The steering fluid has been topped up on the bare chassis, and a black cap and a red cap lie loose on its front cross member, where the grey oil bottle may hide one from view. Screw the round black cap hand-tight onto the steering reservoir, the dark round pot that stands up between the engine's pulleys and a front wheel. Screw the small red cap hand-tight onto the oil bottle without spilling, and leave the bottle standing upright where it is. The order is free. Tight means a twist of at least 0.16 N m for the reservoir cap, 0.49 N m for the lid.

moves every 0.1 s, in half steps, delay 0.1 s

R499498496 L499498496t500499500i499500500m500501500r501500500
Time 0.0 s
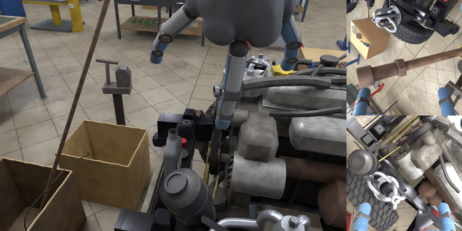C536 R522546353499583555600504496195t500390679i609500679m500609679r391500679e550546233 L450525489563576513466543416195t500610679i610500679m500390679r390500679e332543461

L490492507499494498500t500494500i494500500m500506500r506500500
L478486522499486496500t500488500i488500500m500512500r512500500
L461492515497474497500t500489500i488500500m500512500r512500500
L445510492494460502500t500491500i489500500m500511500r511500500
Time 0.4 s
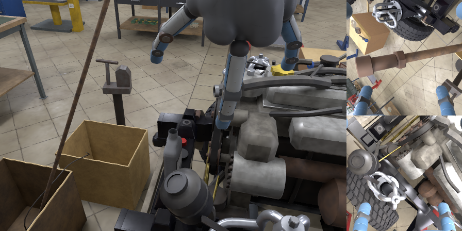C536 R522546353499584555600504496195t500390679i609500679m500609679r391500679e550546233 L447523492563575517473542414182t500601679i601500679m500399679r399500679e330542460

L445534459491456505500t500494500i489500500m500511500r511500500
L458556429489458506500t500495500i489500500m500511500r511500500
R501500496 L478574419487462506500t500495500i489500500m500511500r511500500
L493584420485464505500t500493500i489500500m500511500r511500500e496522501
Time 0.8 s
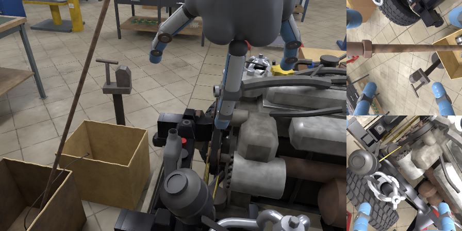C536 R522546353499584555600504496195t500390679i609500679m500609679r391500679e550546233 L436533482553579531502536407160t500592679i588500679m500412679r412500679e318541453

L505590429482462504500t500492500i489500500m500511500r511500500e513528515
L513594437482462502500t500491500i495500500m500505500r505500500e514510510
L521596441483462499500t500491500i495500500m500505500r505500500e516500510
R498498492 L527596447482460495500t500491500e524502515
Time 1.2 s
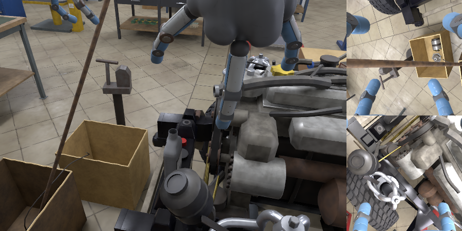C536 R522546354499584555600504496195t500390679i609500679m500609679r391500679e550546233 L438554468542583536529524408140t500582679i577500679m500423679r423500679e317544453

R498498492 L535596457481458493500t500499500i493500500m500508500r508500500e537506524
L540600468483458493500t500490500i477500498m500523498r523500498
L546600479482458491500t500499500i501500500m500499500r499500500
L551598488482458489500t500498500i506500500m500494500r494500500
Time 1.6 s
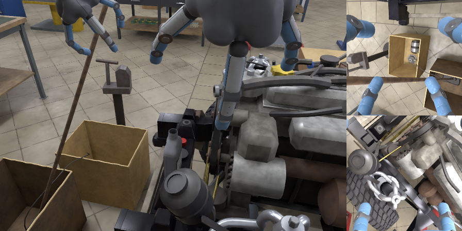C536 R522546353499584555600504496195t500390679i609500679m500609679r391500679e550546233 L446577460535586537559511420118t500574679i564500678m500436678r436500678e323545457

L553596496483458487500
L555596501483458487500e567532531
L557594509483458487500e566538529
L561592514485458486500
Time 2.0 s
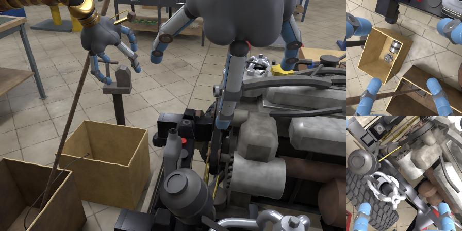C536 R522546353499584555600504496195t500390679i609500679m500609679r391500679e550546233 L458599461530588536582495443129t500575679i574500679m500426679r426500679e336551464

L562592518485458486500
L562590524483460487500
L564590528483460487500
L564590530484460488500
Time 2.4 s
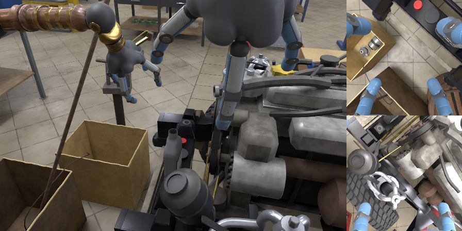C536 R522546353499584555600504496195t500390679i609500679m500609679r391500679e550546233 L472620466528590533595481474129t500575679i575500679m500426679r426500679e351565469

L562590530484462490500
L562590530482464491500
L562590530483464493500e567578493
L562590530484464495500
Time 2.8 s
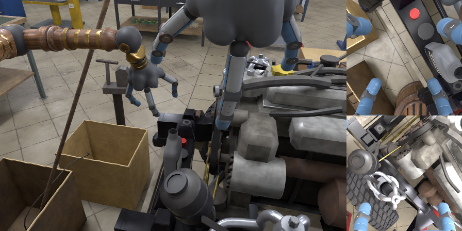C536 R522546353499584555600504496195t500390679i609500679m500609679r391500679e550546233 L486640472524593528596473506129t500575679i575500679m500426679r426500679e365580471

L562594529482466497500
L561596527481468500500
L559598521480470504500
L555600514478472509500
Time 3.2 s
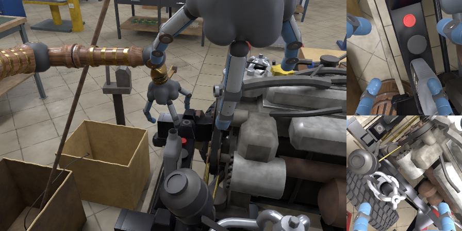C536 R522546353499584555600504496195t500390679i609500679m500609679r391500679e550546233 L500662478518596519591477534129t500575679i575500679m500426679r426500679e380594468

L547594504479478513500
L538584494481484514500
L526568490483490514500
L517552488487494511500
